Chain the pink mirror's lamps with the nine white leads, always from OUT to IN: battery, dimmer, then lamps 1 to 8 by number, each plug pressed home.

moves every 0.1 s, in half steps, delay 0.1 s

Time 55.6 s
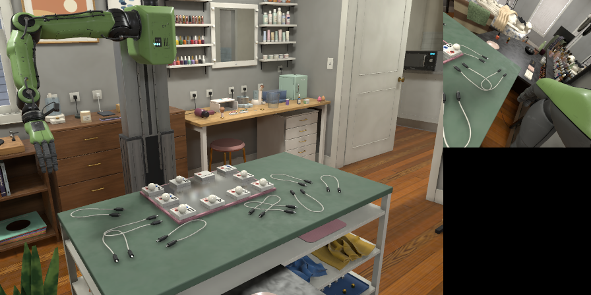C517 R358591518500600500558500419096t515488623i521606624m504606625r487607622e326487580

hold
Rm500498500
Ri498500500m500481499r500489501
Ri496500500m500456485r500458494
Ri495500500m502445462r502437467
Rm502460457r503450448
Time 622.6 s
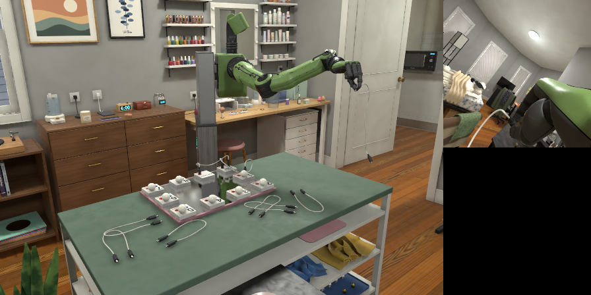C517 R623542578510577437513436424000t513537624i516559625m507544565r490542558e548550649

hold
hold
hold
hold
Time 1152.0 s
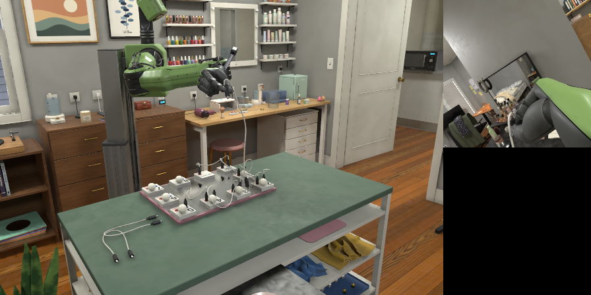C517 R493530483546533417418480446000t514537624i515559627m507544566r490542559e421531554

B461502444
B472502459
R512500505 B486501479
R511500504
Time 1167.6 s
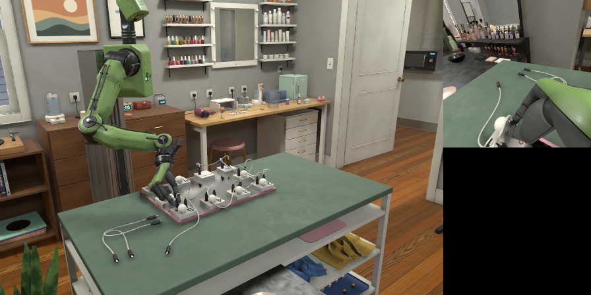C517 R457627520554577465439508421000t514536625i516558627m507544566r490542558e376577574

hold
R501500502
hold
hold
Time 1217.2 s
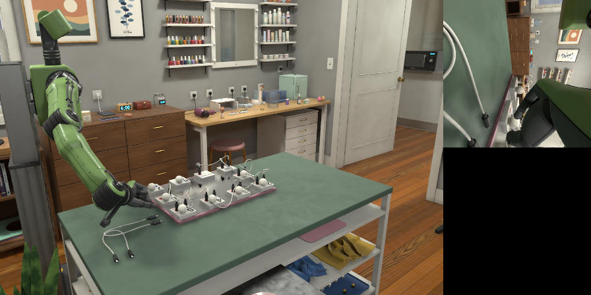C517 R436628517567557547450488586012t515528624i516566625m506543574r490540566e376560514

R500500500
R500500500500500500500
R500498500
R502486499503498500500
R502474499504494502500
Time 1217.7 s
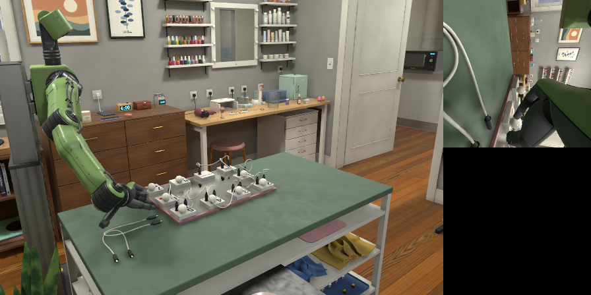C517 R436628517567557547451488586012t515528624i516566625m506543574r490540566e375560513

R500472500504494502500
R500480500504496502500
R500488500503498500500
hold
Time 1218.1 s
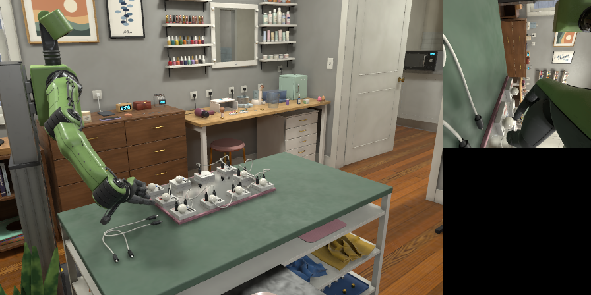C517 R436624517565557551448484584012t515528624i516566625m506543574r490540566e377559514

hold
hold
R500504503
R500516500e500516500
R500528500e500528500
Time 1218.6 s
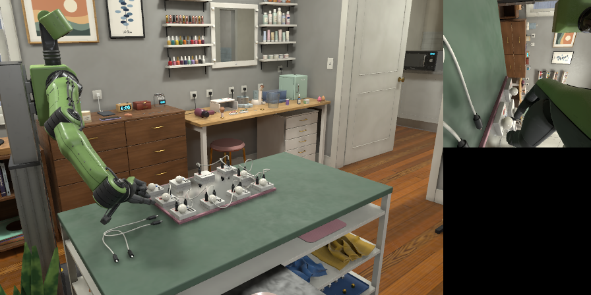C517 R436624517565556551448484584012t515528624i516566625m506543574r490540566e377559514

R502530499e500532500
R502518499e500518500
hold
R498498501
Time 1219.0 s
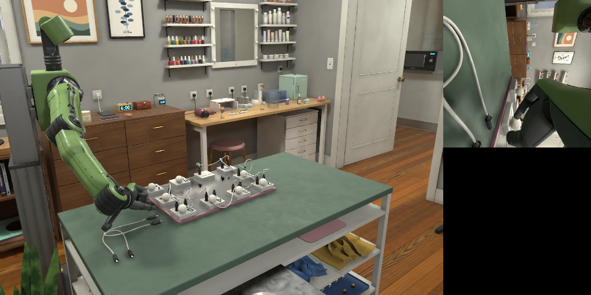C517 R436629517565556551448484584012t515528624i516566625m506543574r490540566e377565514

hold
hold
R497536497493510498500
R493566495487518497500
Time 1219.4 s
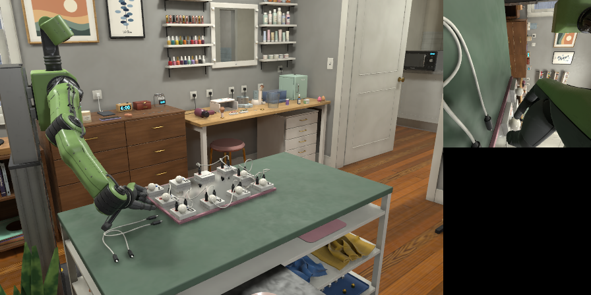C517 R436629517565557551448485584012t515528624i516566625m506543574r490540566e377565514

R492566496487518497500
R496542498490512498500
R500520500
hold
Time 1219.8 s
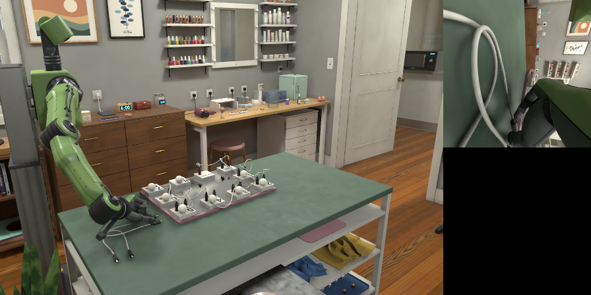C517 R435640516571558539457492590011t511529624i515566625m506543574r490540566e373568513

Rt504504500i500497500
Rt504505500i500496500
hold
R501504502t504505500i501494500
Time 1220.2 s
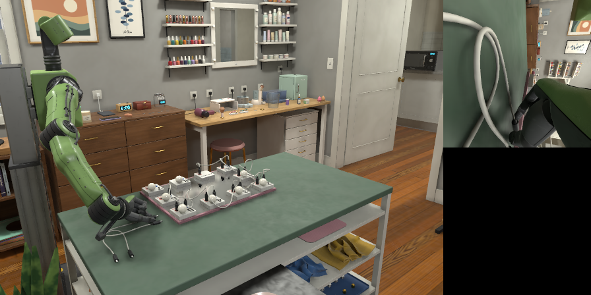C517 R435640516571559539457492590010t511530624i515566626m506543574r490540566e373568513

Rt504505500i501494500
Rt504505500i501493499
Rt503505500i501491499
Rt503505500
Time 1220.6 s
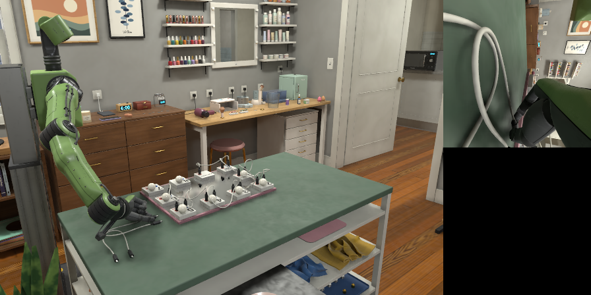C517 R435640516571558539457492590005t512534624i515564626m506543574r490540566e373568513

Rt503505500i501491499
Rt503505500i502490499
Rt503505500i502489499
Rt503504499i502491497
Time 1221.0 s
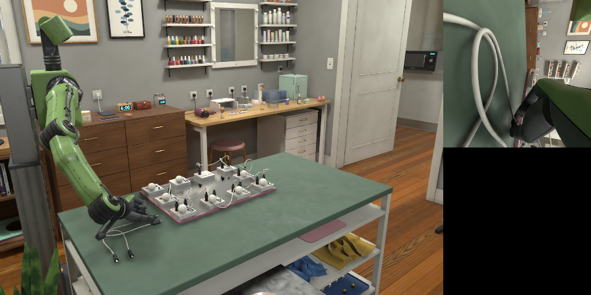C517 R435640516571558539457492590000t512537625i515562628m506544574r490540566e373568513

Rt503508497i502486495m500500498r500501499
Rt504513495i503482493m500500497r500500497
Ri503481493m500500497
Rm500500497r500500497
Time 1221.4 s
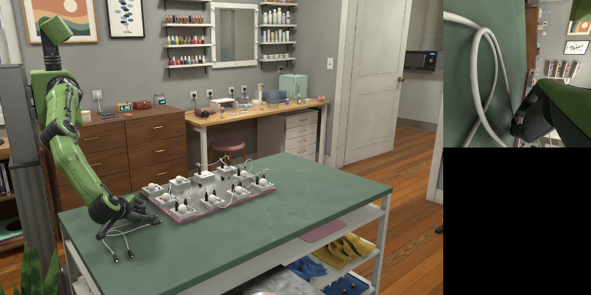C517 R435640516571558539457492590000t513539624i515561627m506544572r490540564e373568513

Rm500500497r500500497
Rm500500497r500500497
hold
Rt503512496m500500497r500501497
hold
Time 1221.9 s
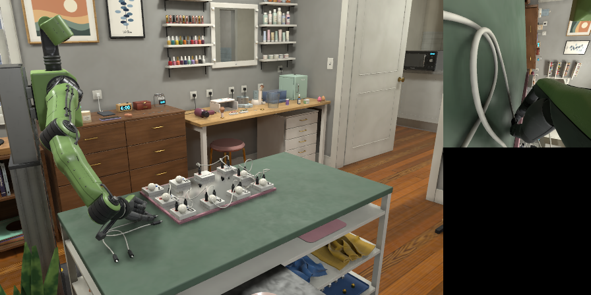C517 R435640516571558539457492590000t513539624i515561627m506544568r490540560e373568513

hold
Rm500500497r500501498
hold
R503504497
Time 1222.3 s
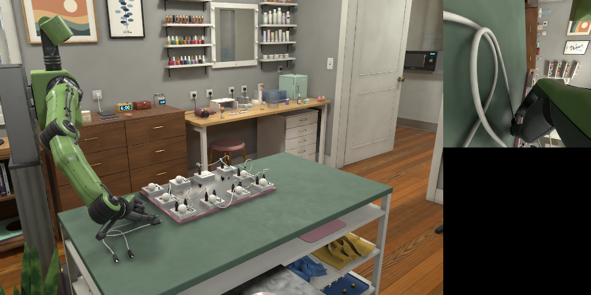C517 R435640516571558539457492590000t513539624i515561627m506544565r490542557e373568513

R503498497500500500500m500501498r499501499
R505488496501498502500
R503474497504494502500
R500466500506492501500t501509497i502487496
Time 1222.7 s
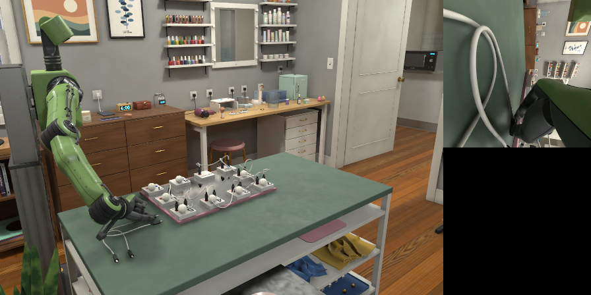C517 R435639516570558541456491589000t514538624i515559626m507545563r489543555e373568513

R498470501506494501500t500506498i501490497m500500501r500500501
R500480500503496500500m500499502r501500502
R500490500t501508498i502491498
R500496500m500499502r500499502
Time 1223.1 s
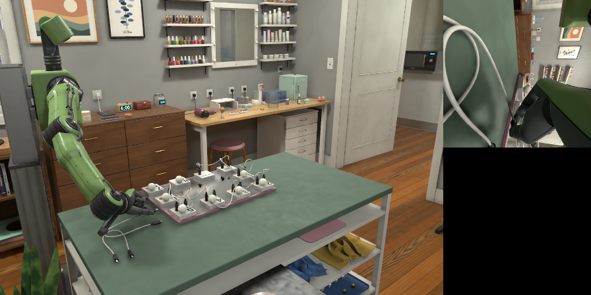C517 R435634516568557546452488587000t513537625i516559626m507545564r490543557e375566513

R498498501500500500500
hold
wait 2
R500496500
R500484500e500484500
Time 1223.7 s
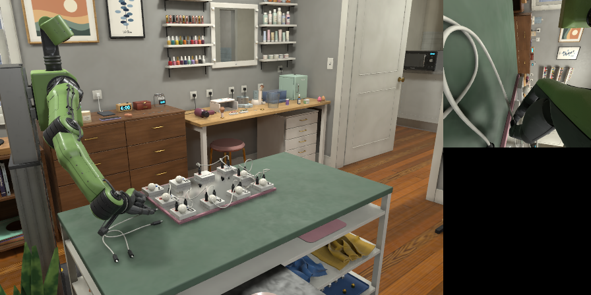C517 R435634516568557546452487587000t513537625i517559627m507544565r490542558e375566513

R500468503e500468500
R500454503e500454500
R497446503e503452500
R498440501e503450500
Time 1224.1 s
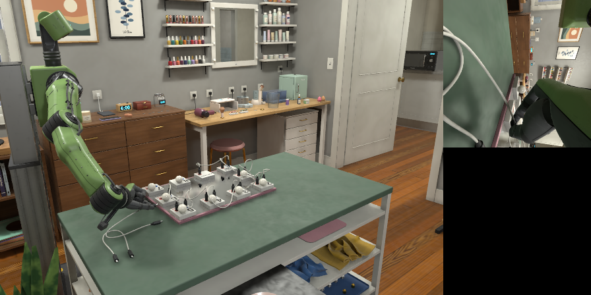C517 R435628516568557546452487587000t513537625i517559627m507544565r490542558e375561514

R498442501e503450500
R498448501e500452500
R497452503e500454500
R497450503e500454500
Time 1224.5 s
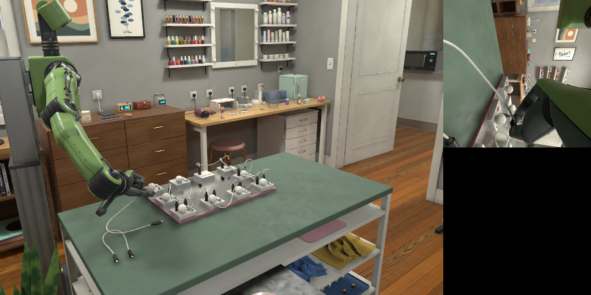C517 R435617515567557547451487586000t513537625i517559627m507544565r490542558e376550514

R498454504e500454500
R500462503e497456500
R498478501e497470500
hold
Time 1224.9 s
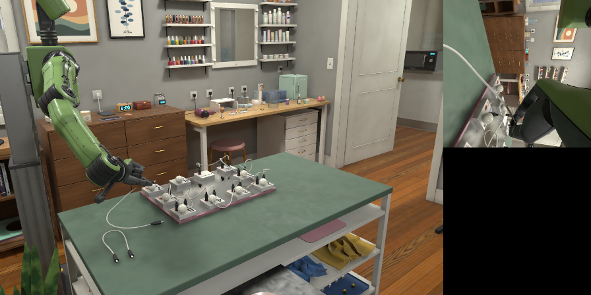C517 R435608516568557546452487587000t513537625i517559627m507544565r490542558e375540514

hold
hold
R501498502
hold
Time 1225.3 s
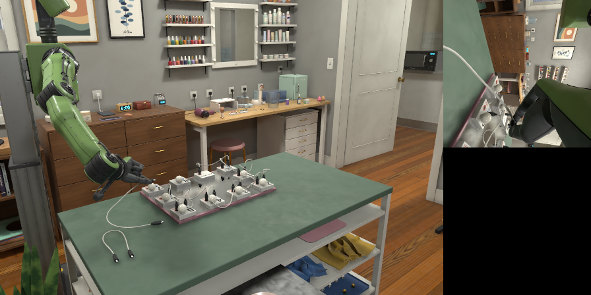C517 R435607516568557546452487587000t513537625i517559627m507544565r490542558e375539513

hold
R500496500500502503500
R502494499502502506500
R503490497503504510500
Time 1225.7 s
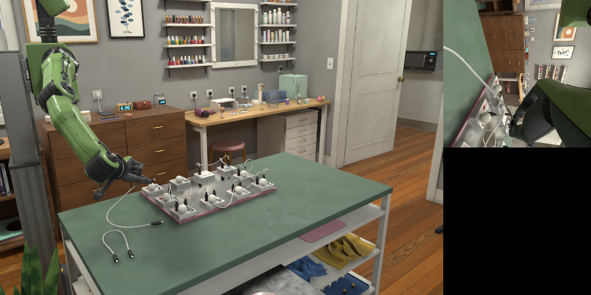C517 R435606516567558545453487587000t513537625i517559627m507544565r490542558e375539513

R505490496504506515500
R505486496506508516500
R505484496505508519500
R506480495506510523500
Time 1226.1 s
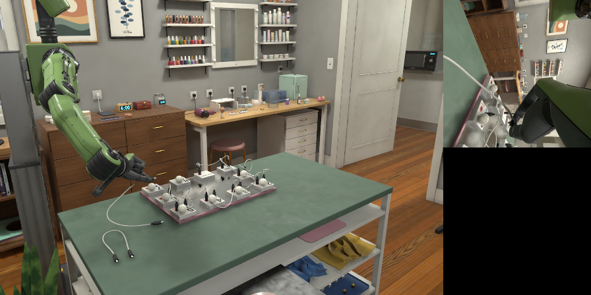C517 R436604515563563545458479588000t513537625i517559627m507544565r490542558e376539514

R508476494507512528500
R508472494508514532500
R506470492510514534500
R505470493508514535500
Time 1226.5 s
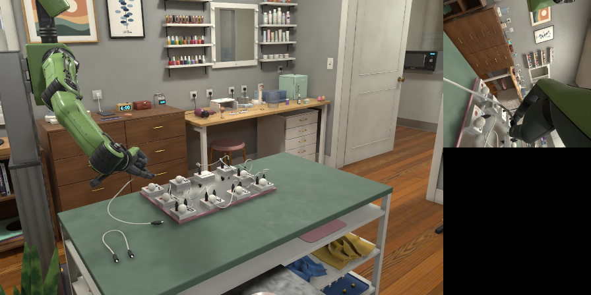C517 R437600513553573544472466590000t513537625i517559627m507544565r490542558e378537514

R504468492507514536500
R506466492507516536500
R506468492505516535500
R508468494504516536500
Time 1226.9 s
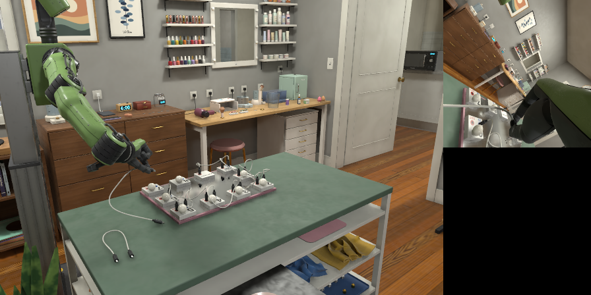C517 R438593511538582543491457590000t513537625i517559627m507544565r490542558e381535515

R511470494501516536500t502509497i500492497m500500501
R520476496496518532500
R530482499493518529500
R537488501491520523500
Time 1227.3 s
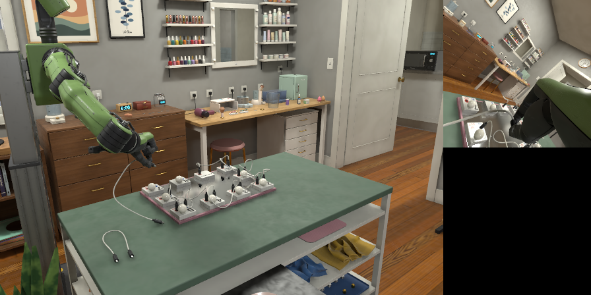C517 R440588510522589539512458590000t514537625i516559626m507544566r490542558e384531516

R545494501488522517500
R554502502485522510500
R561508501483524504500
R568514501480524498500t501510497i502490497
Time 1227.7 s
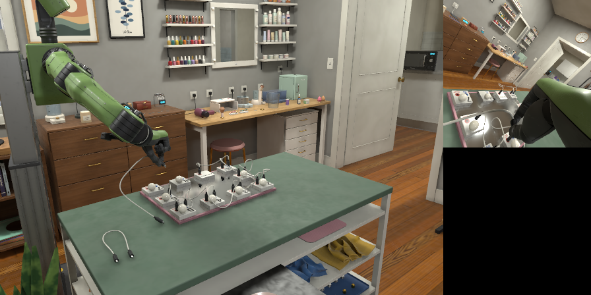C517 R450588510516594529530468590000t514537624i516559626m507544566r490542558e388526517

R574516501476524494500t501511497i502489497m500501499r500501499
R575520500474522488500t501512496i502487496m500501498
R576522497473522483500t501514496i502486496m500501497r500501498
R573522491471522480500t501515495i502485495
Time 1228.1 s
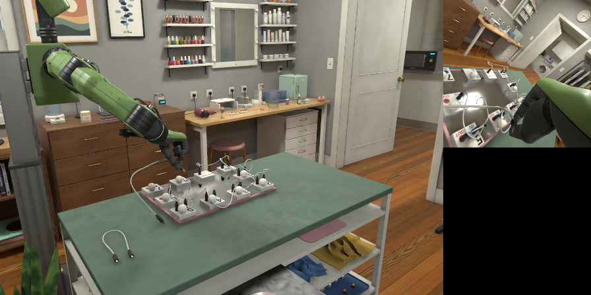C517 R465592509524597510544480588000t514538624i516559626m507545565r490543557e391523519

R569518489469520479500t502515495i503484495
R562516487469520479500
R557514487469518479500
R553512485469518479500
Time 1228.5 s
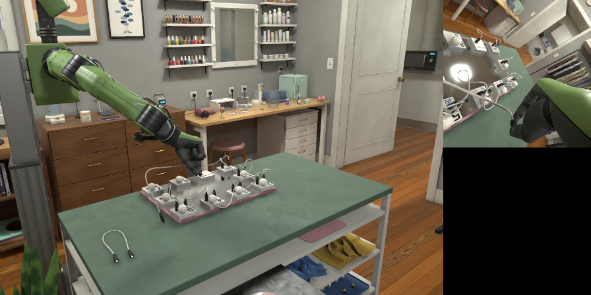C517 R479595506536592486555492583000t513538625i517559627m507545563r490543556e393521519

R546508483468518480500
R540506482468518480500
R533504483466518481500
R527500483468518483500
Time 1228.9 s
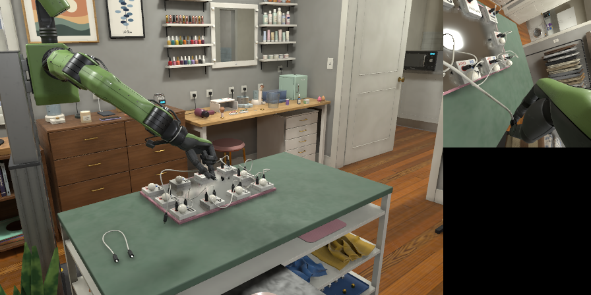C517 R488597501544581461564501577000t513538625i517559627m507545563r490543556e394520520

R522496482468518483500
R514496483467518486500
R507494484466518487500t503513495i501486495
R500490484466518487500t503509497i500490497
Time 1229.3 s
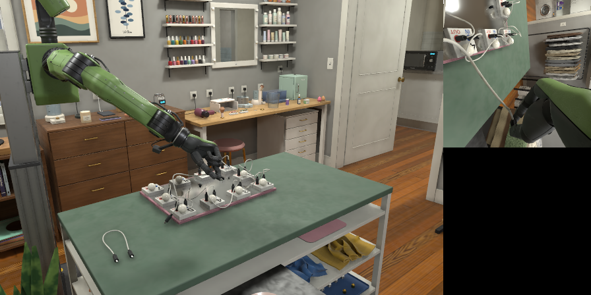C517 R492596497545564438574511566000t513538625i517559627m507545563r490543556e394519520

R494488487467520488500t503507498i500492498m500500501
R487486487467520491500t502509497m500499502r500499501
R481482490465520492500i501491497r500499502
R475480492464520494500i501491497
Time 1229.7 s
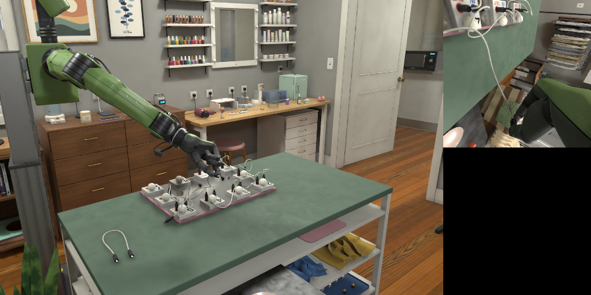C517 R490592493540544419583519552000t515538624i516559627m507544565r490542557e394519520

R468478493465520495500
R462476498466520497500
R456476500466520500500t500508498
R451472504464520501500t500509497
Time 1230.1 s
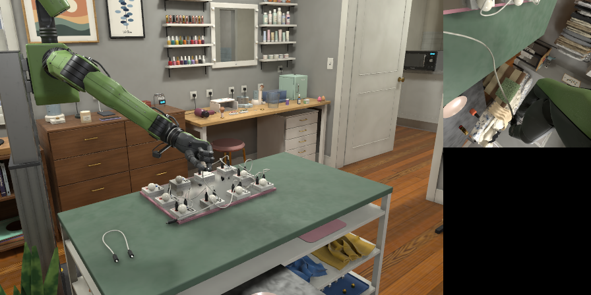C517 R483587492528522407590527533000t515538624i515559627m507544565r490542558e392521519

R445470506464522501500t500510497i502489497
R442468512466522502500t501512496i502488496m500500499r500501499
R439468514467520507500t501513496i502487496m500501498r500501498
R436468517466520510500t501514495i502485495
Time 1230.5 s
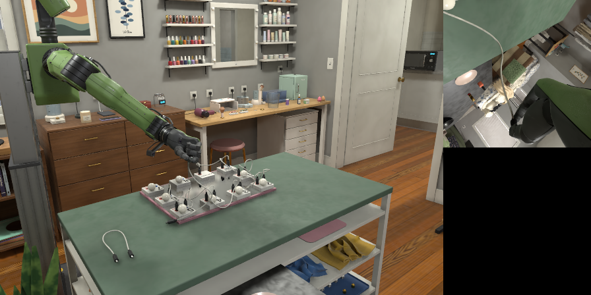C517 R472580494514498401593535512000t514538624i516559627m507544565r490543557e392521519

R434466518468520511500t501515495i502484495
R440464519467518514500
R446462519470518517500
R456458516470518520500i503484494
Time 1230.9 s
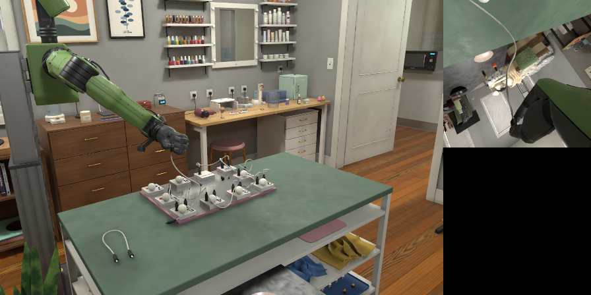C517 R459573498503477403589544492000t513538624i515559627m507545563r490543556e392522519

R465456511473516520500
R478452505474516519500
R490450500479516515500
R496466498488512510500t502513496i502487496m500500499
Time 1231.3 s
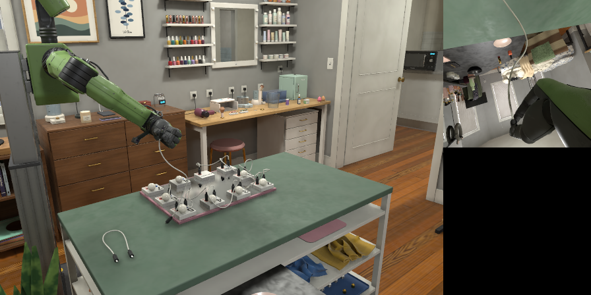C517 R453563500496459409581553473000t513538624i516558626m507545563r490543556e391523519

Rt501509497i501491497
Rt501508498i501492498m500499501r500500501
Rm500499502r500499501
Rm500499503r500499502
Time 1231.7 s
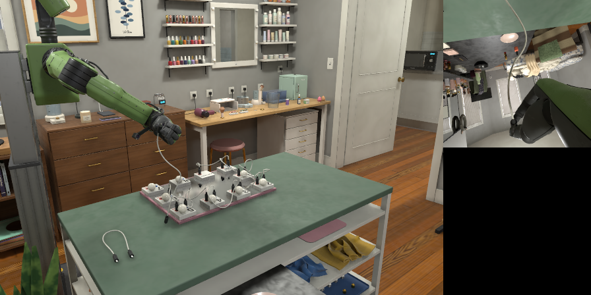C517 R452560500494456410578554468000t513538625i516559627m507545563r490543557e391523518

Ri501491497
hold
hold
hold
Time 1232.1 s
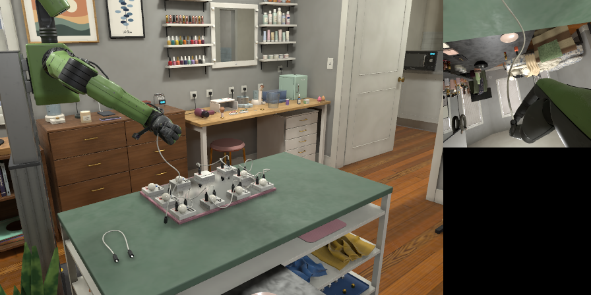C517 R452560500494456410578554468000t513537625i516559627m507544566r490542558e391523518

hold
hold
R506474498494506502500
R512448493491512502500
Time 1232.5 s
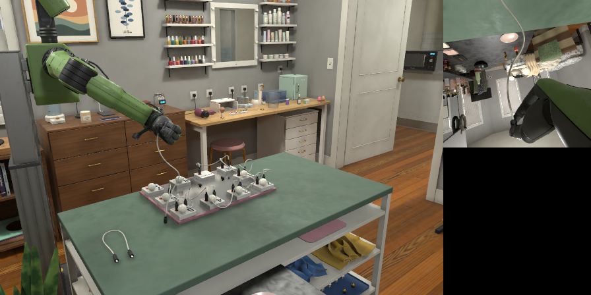C517 R452560500494456411578554468000t513537625i516559627m507544566r490542558e391523518

R515432487493518501500
R516430484495518497500t502510496i501490497
R516430479500516490500t502511496i502489497m500500499r500500499
R516434476502514483500t502512496i502488496m500501498r500501499
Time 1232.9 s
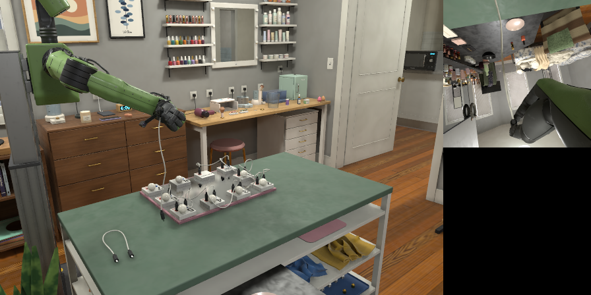C517 R455546497483452414574552457000t513538624i516559626m507544566r490542558e391522519

R515442474506512476500t502513496i502486496r500501498
R514448476510510471500t502514495i502485495m500501498
R511458478509506467500t502513496i502486496
R510466481508504465500t502512496i502487496
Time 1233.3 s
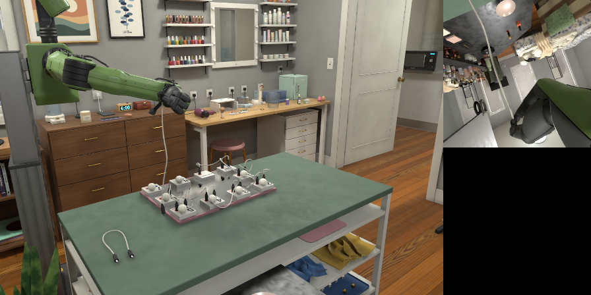C517 R458535491468461414578541453000t513538624i516559627m507545563r490543556e392521519

R510474481509502464500t501508498i501491498
R510482481509500464500m500499501r500500501
R513490481508498462500i501491497m500499502r500499502
R515492480508496462500
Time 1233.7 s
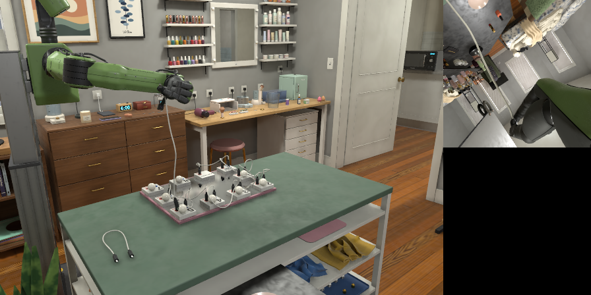C517 R459531487459476412586522454000t513538625i515559627m507545563r490543557e392520519

R513494481508498462500
R510496481508500462500
R507496481508500460500
R505496481508502460500
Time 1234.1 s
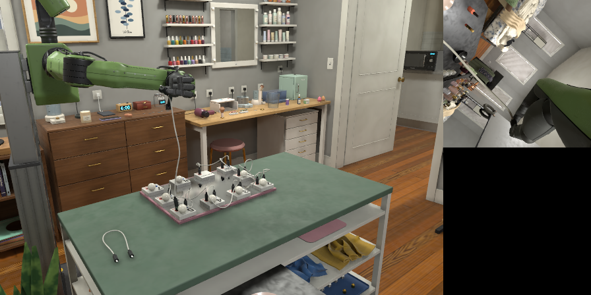C517 R461531483455493411589501455000t513537625i516559627m507544565r490542558e392519519

R503496482507502461500
R503496482507502461500
R503494482507502461500
R502494480505504462500
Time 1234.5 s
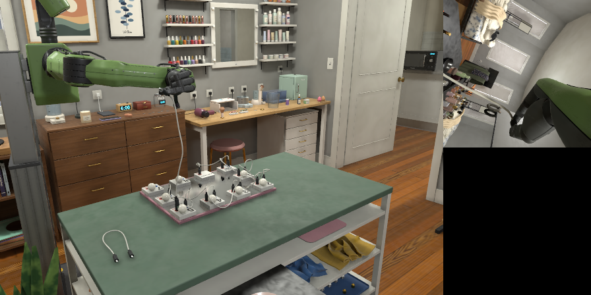C517 R462531479454510412585478453000t513537625i516559627m507544565r490542558e392519519

R500496482505504462500
R500496482507504461500
R502496480505504459500
R502496480504504461500
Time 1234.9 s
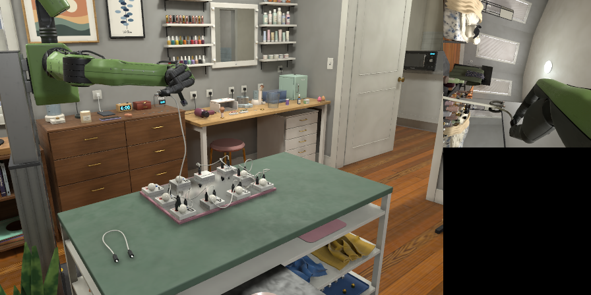C517 R462530475456527414574457449000t513537625i516559627m507544565r490542558e392519519

R503496482504504461500
R503496482505502462500
R503496482504502461500
R502498480504504461500
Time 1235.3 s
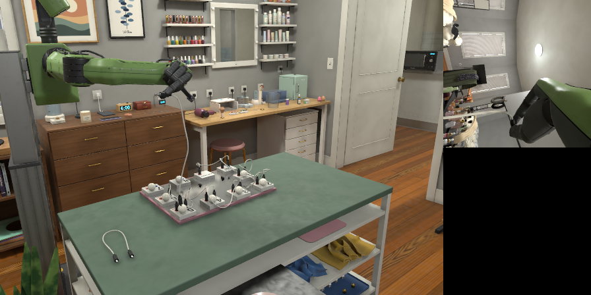C517 R463530471463540416559440446000t513537625i516559627m507544565r490542558e392518519

R503496479505504459500
R503498479504502461500
R505498481504502461500
R503498479504502461500
